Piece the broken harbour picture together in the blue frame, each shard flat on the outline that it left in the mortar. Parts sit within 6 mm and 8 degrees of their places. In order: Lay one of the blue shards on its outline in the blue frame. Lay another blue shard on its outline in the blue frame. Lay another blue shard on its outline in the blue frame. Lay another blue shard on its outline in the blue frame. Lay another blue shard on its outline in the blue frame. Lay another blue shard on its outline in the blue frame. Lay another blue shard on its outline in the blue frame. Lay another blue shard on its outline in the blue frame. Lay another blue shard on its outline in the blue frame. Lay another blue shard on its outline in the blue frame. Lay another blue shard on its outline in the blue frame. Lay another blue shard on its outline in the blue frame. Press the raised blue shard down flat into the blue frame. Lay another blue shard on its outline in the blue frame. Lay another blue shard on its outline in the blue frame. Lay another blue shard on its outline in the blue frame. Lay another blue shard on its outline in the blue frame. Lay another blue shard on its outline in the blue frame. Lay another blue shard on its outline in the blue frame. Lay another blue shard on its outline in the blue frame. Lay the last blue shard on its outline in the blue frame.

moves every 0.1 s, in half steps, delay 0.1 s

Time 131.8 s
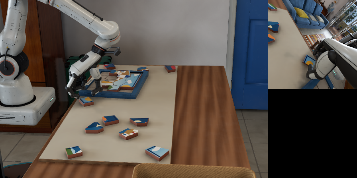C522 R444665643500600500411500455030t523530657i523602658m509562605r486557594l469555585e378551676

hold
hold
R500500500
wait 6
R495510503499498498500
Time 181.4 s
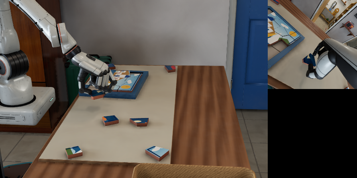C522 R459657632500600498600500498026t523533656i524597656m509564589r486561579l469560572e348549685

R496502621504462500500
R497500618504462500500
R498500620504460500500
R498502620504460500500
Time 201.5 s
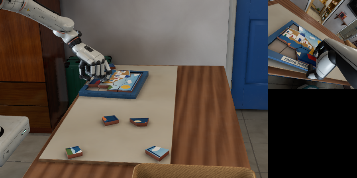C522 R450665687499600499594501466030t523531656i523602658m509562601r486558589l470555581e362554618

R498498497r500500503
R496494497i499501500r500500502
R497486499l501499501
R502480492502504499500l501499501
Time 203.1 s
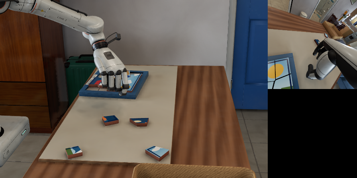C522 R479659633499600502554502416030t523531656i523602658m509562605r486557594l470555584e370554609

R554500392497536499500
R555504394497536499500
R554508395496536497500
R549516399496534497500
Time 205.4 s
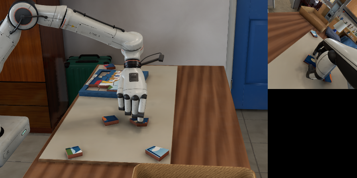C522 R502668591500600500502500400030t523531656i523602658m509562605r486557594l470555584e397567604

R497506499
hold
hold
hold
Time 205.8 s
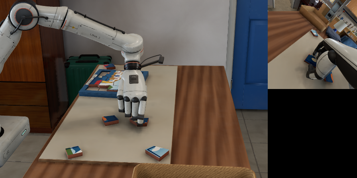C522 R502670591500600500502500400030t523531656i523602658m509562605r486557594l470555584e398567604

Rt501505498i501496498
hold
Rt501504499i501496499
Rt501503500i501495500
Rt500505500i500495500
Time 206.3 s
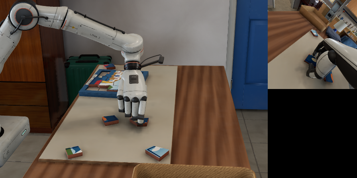C522 R502669591500600500502500400023t524536654i524597657m509562605r486557594l470555584e398567604

Rt500504500i500495500
Ri500501500
Rt501502500
Rt501502500i500502500
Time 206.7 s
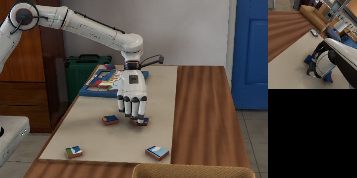C522 R502669591500600500502500400017t524540655i524594657m509562605r486557594l470555584e398567604

Rt501503500
Rt500503500
Rt500503500
hold
hold
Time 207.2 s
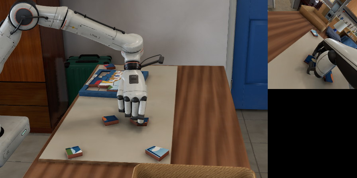C522 R502669591500600500502500400013t525544655i524595657m509562605r486557594l470555584e398567604

Rt500501500
hold
Rt500501500
Rt500502500
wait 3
Rt500501500
hold
hold
Rt499499499i500496499m500500499r500500499
Rt500504497i501492497m500500496r500501496l500501497
Rt501509495i502488495m500499495r500500496l501500496
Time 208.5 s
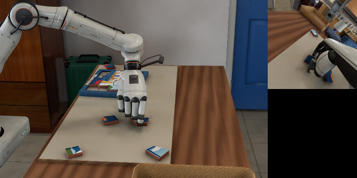C522 R502669591500600500502500400010t525547655i524594657m509562605r486557594l470555584e398567604

Rt501510496i502489496m500500495r500500496l501501496
Rt501508498i501492498m500500495r500500496l501501496
Rt499492504i499504504m499501506r500500504l500500504
Rt499495505i499501505
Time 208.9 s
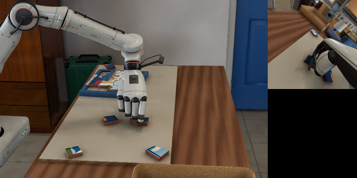C522 R502669591500600500502500400000t526557650i526581652m509561598r486557588l470557579e398567604

Rt499498504l500499505
Rt499504501i500496501
Rt500505500i501495500
Rt500505500i501495500
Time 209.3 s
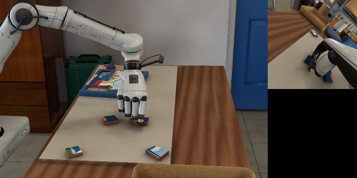C522 R502669591500600500502500400000t524553655i525583657m509562605r486557594l470555585e398567604

Ri500495500
Rt500503500i500495500
Ri500495500
Rt500503498i501497498m500500499l500500499
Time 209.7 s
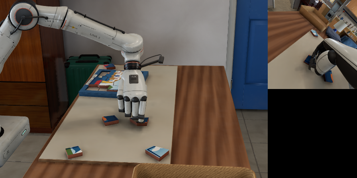C522 R502669591500600500502500400000t524558655i526578657m509562605r486557594l470555585e398567604

Rt500505497i501496497m500499495r500500496l501500496
Rt500502499i501498499
Rm500500495r500500496l501501496
Rm500500496r500501496l500501497
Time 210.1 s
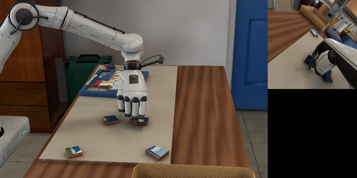C522 R502669591500600500502500400000t524559654i527576656m509561601r486557590l470556581e398567604

R497488499t500500499i500500499m500500498r499501498
R497464502t500493500i500506500m500500502r499500502l500499502
R497460504t500486500i499512500m500499505r499501504l500499502
R497478504t500484501i498513501r500501505l500500502
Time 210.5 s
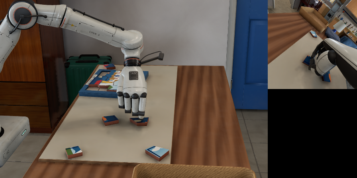C522 R502665592500600500502500400000t524555654i527580656m509561600r486557589l470556580e397566604

R497498502t500490500m500501505r500500503l500500503
R497502499498500501500i498503500r500500502
R497500499
Rr500500501l501500502
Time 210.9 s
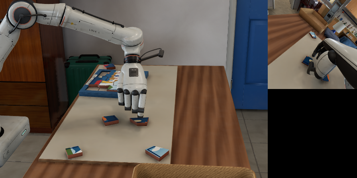C522 R502663592500600500502500400013t524542654i525591657m509561605r486557593l469556583e396566604

Rl501500501
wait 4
R496504497
R496508497502500499500
R497512499
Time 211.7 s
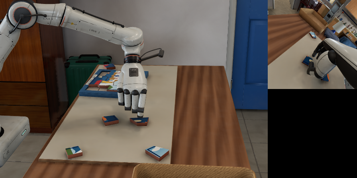C522 R502663592500600500502500400013t524542654i524591657m509561605r486557594l470556584e396566605

R497512499
R496512497
R496510497
R497508499
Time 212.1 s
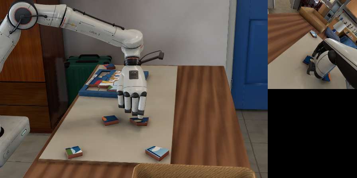C522 R502666592500600500502500400013t524542654i524591657m509561605r486557594l470556584e397566605

R497508499
R497506499
R497504499
R497504499
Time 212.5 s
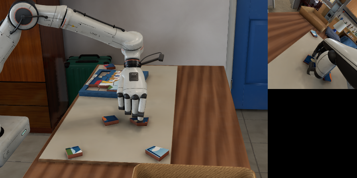C522 R502667592500600500502500400013t524542654i524591657m509562605r486557594l470556584e397567605

R497504499
R496504497
R496504497
R497504499
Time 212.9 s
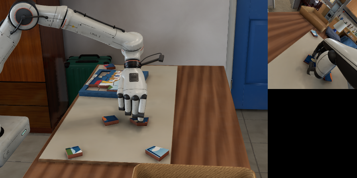C522 R502668592500600500502500400013t524542654i524591657m509562605r486557594l470556584e398567605

R497504499
R497504499
R496506497
hold
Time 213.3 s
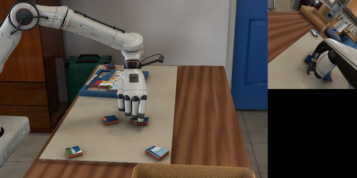C522 R502669592500600500502500400013t524542654i524591657m509562605r486557594l470556584e398567605

R497504499
R497500499
hold
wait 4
R495494498500498500500t499494500i499506500
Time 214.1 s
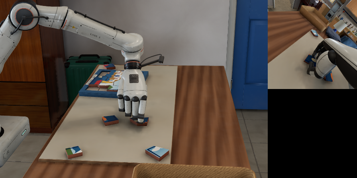C522 R502669592500600500502500400013t524542654i524591656m509562605r486557594l470556584e398567605

R495490498t499489502i498513501
R495492498t499490502i499511501
R497498499i499505501
hold
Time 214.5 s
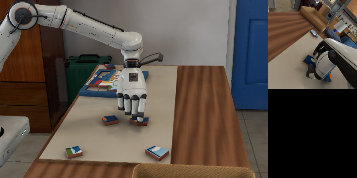C522 R502668592500600500503500400029t523532656i523603657m509562606r486557594l470556584e397566605

hold
hold
R499506498
R499512498
R498512497
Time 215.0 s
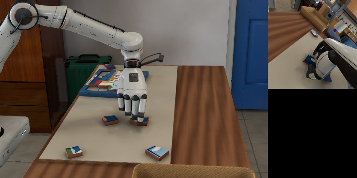C522 R502668592500600500503500400030t523531656i523603658m509562606r486557594l470556584e397567605

R496508497
hold
hold
hold
Rt501510498i501495498
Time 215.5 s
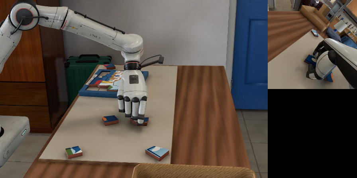C522 R502670592500600500503500400030t523531656i523603658m509562606r486557594l470556584e398567605

hold
Ri501496499
Rt500498499i500495500
Rt500496500i500495500
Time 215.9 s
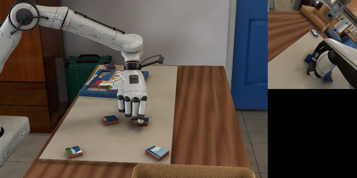C522 R502670592500600500503500400019t524540655i524598656m509562606r486557594l470556584e398567605

Rt500501499i500496499m500500498r500500499l500500499
Rt501510497i501492496m500499495r500500496l501500496
Rt501515495i502488494
Rm500500495r500500496l501501496
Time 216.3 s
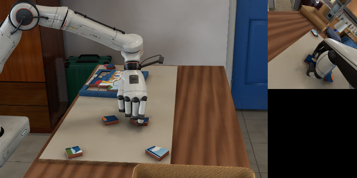C522 R502670592500600500503500400019t524538655i524595656m509561602r486557591l470556582e398567605

Ri502487495m500500495r500500496l501501496
Rr500500496
Rm500500496r500501496l500501497
Rm500500496r500501496l500501497
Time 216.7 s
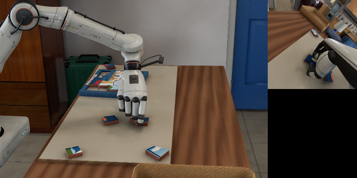C522 R502670592500600500503500400019t524538655i524595656m509561597r486557587l470557577e398567605

R497498499m500500496r500501496l500501497
R497496499m500501496r500501496l500501497
R497486499
R497472499m500502498r499502498l500501498
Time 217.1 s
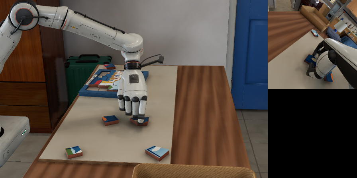C522 R502669592500600500503500400019t524538655i524595656m509562591r486558582l469558574e398567605

R493464508500496500500
R487464526500488500500
R476466552500480500500m500501499r500502499
R466470583500472500500
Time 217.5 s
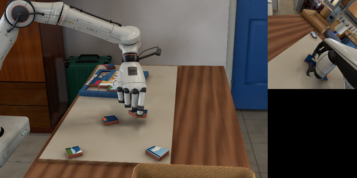C522 R500662596500600500509500400020t524538655i524595656m509563590r486560580l469559572e394564605

R460476600500468500500
R458484606500468500500
R460492605502470499500
R459498603503470501500
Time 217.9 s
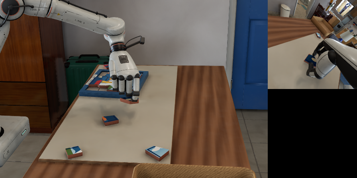C522 R492657618500600499532499405021t524538655i524595656m509564589r486561580l469559572e384559609

R457500604503468501500
R457500604503468501500
R458500606503468501500
R458500606503468501500
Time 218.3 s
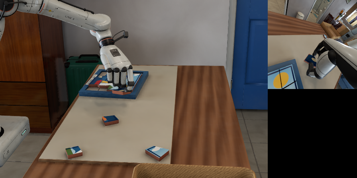C522 R483657641500600500554500416021t524538655i524595656m509564589r486561580l469559572e376556613

R459500603501470502500
R459500603503468501500
R458502606503468501500
R457500604503468501500
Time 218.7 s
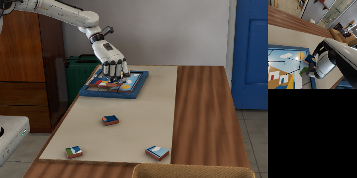C522 R474657664500600499573500431021t524538655i524595656m509564589r486561580l469559572e372556617

R460500605503468501500
R458500606503468501500
R458502606503468501500
R459504603503468501500
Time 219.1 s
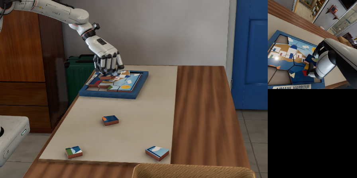C522 R465657688500600499587500451021t524538655i524595656m509564589r486561580l469559572e369557623

R463508598503468501500
R466512587503468501500
R473512567503472501500
R482510542503480501500
